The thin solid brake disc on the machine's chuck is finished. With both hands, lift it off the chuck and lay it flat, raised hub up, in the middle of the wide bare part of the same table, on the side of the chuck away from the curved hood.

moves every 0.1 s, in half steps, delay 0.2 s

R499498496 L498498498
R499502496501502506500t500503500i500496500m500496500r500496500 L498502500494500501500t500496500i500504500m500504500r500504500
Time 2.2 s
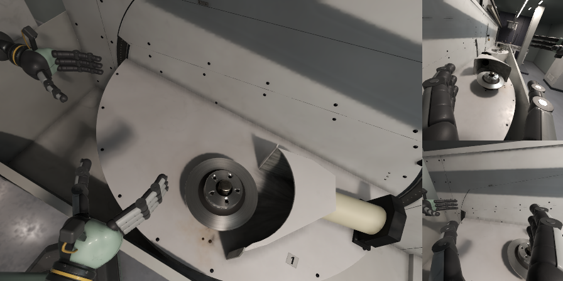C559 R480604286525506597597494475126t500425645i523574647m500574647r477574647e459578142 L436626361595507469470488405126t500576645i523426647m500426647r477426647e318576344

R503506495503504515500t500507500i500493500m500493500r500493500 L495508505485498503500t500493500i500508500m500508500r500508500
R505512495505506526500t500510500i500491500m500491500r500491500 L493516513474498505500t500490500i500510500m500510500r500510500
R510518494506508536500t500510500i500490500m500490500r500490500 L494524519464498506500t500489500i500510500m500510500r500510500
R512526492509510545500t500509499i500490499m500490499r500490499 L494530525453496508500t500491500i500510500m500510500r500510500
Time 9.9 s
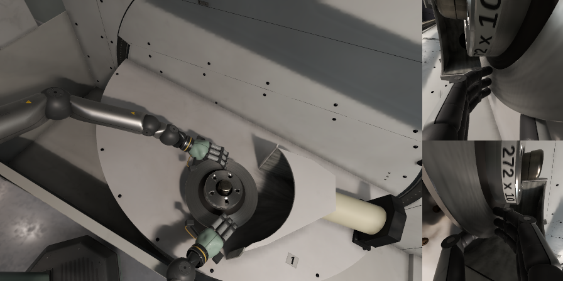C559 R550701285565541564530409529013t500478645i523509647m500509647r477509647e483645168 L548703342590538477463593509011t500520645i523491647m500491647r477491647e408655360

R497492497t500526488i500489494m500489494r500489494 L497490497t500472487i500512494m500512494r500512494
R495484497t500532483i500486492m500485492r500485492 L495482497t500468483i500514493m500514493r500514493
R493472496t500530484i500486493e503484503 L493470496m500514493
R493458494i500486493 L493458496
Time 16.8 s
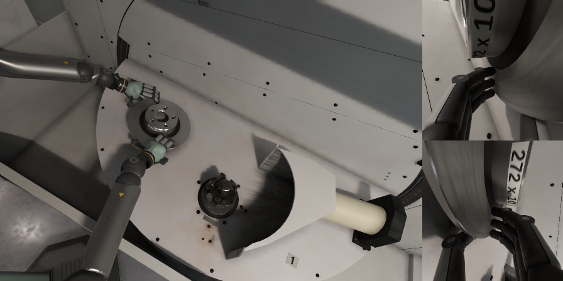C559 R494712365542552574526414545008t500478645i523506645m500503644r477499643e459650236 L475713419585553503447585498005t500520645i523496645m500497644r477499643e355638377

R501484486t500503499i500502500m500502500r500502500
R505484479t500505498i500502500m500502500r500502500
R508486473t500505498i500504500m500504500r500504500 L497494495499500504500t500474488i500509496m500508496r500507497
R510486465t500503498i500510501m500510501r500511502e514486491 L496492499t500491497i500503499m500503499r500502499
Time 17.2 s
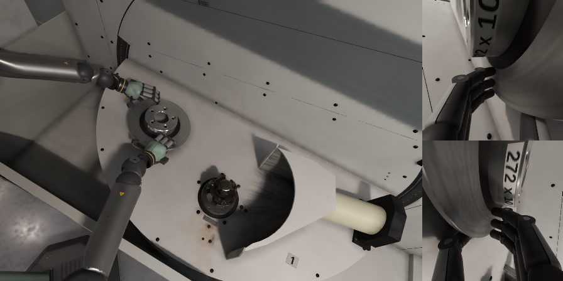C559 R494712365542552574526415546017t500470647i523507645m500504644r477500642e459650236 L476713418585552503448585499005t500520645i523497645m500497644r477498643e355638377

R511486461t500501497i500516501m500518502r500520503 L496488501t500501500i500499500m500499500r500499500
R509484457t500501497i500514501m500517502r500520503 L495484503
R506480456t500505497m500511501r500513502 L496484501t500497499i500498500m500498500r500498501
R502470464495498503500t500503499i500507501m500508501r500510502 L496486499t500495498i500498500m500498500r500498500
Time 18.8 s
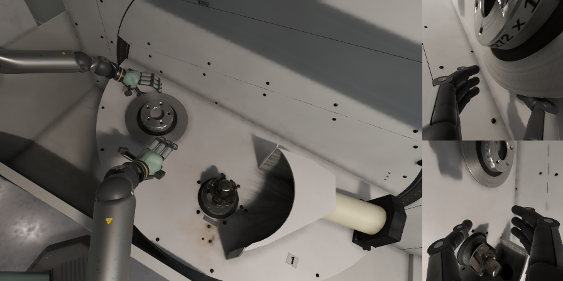C559 R492677333536567565533426559072t500453645i523542647m500543646r477542646e478626211 L472706429584554504446584497065t500549644i523466647m500466647r477466647e356638377

R501494488 L465436464498484518500t500499501
R500500500 L466442466497480516500t500497501
L464446468495476513500t500496501
L464448468497474512500t500496500
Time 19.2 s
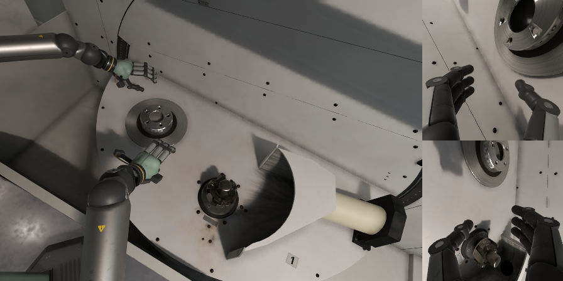C559 R491675329535569564533427560070t500455645i523542647m500543646r477542646e479624209 L465689423578562512439579492076t500551645i523458647m500458647r477458647e346630376

R497496495 L469452465498476510500t500496500
L476462468498480508500t500496500
L485472476497486505500
R500498498 L492486488497492503500
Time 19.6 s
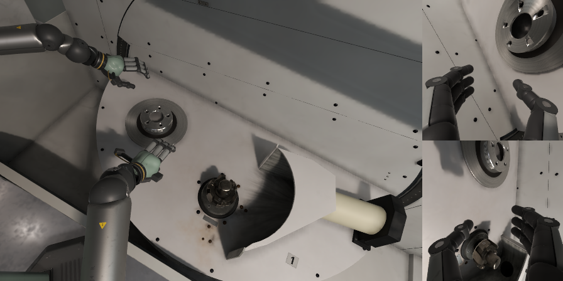C559 R491675330535569563533427560070t500455645i523542647m500543646r477542646e479624210 L458679417570567524436574478072t500547645i523457647m500457647r477457647e337626374

hold
L498498498500500500500
hold
hold
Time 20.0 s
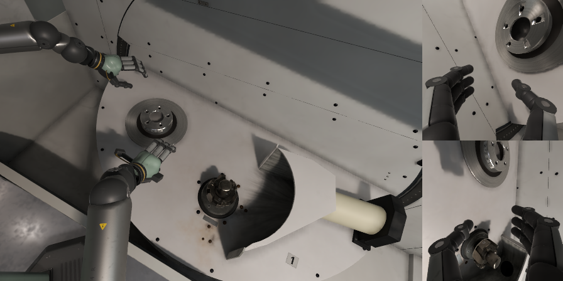C559 R491675330535569563534427560070t500455645i523542647m500543646r477542646e479624210 L457677415567569527436572474070t500545645i523457647m500457647r477457647e336625374

hold
R501498496 L500498498
R502500498 L502502498
R502502498 L503504497
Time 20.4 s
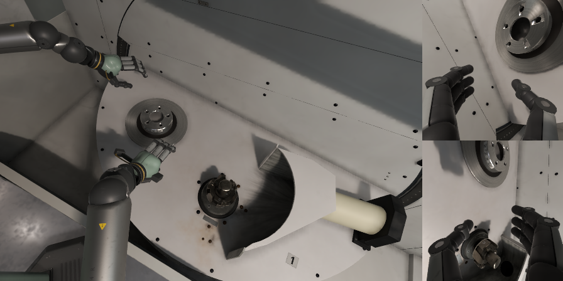C559 R491675330535569563533427560070t500455645i523542647m500543646r477542646e479624210 L457677415567569527436572474070t500545645i523457647m500457647r477457647e336625373

hold
hold
hold
L498496498
hold
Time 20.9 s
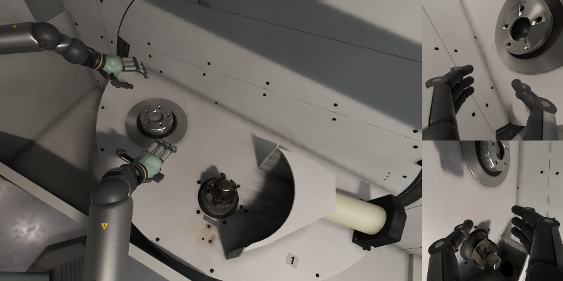C559 R492676330535569563534427560070t500455645i523542647m500543646r477542646e479625210 L458678415567569527436572474070t500545645i523457647m500457647r477457647e337625374

hold
hold
hold
hold
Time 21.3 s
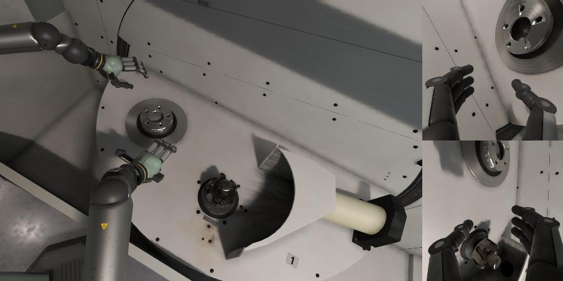C559 R492676330535569563534427560070t500455645i523542647m500543646r477542646e479625210 L458678415567569527436572474070t500545645i523457647m500457647r477457647e337625374

hold
hold
hold
hold
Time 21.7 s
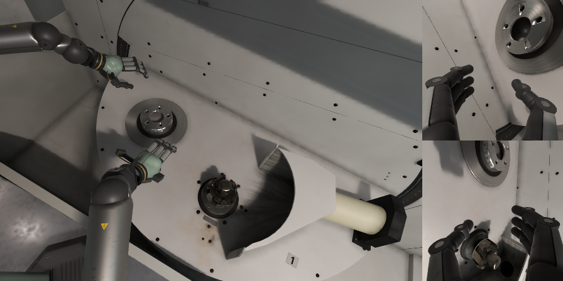C559 R492676330535569563534427560070t500455645i523542647m500543646r477542646e479625210 L458678415567569527436572474070t500545645i523457647m500457647r477457647e337625374

done
